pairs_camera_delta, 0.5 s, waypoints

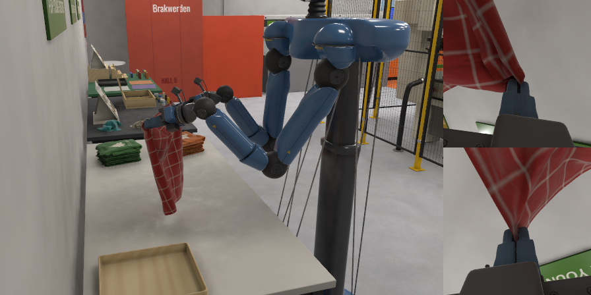R -199 -159 1716, -95 29 -12, 13 2 -99, 6. L -258 -82 1467, -90 22 37, -42 -21 -88, 2. Base. Camera 800, 0 -95 -31

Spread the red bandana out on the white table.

R: position x=-6 y=-5 z=+17 rotation rx=+10.0 ry=+9.8 rz=+1.3 grip=+1 | L: position x=-9 y=+1 z=+12 rotation rx=+14.5 ry=+0.8 rz=-9.5 grip=-1 | base forward=+0 left=+0 turn_left=+0.0
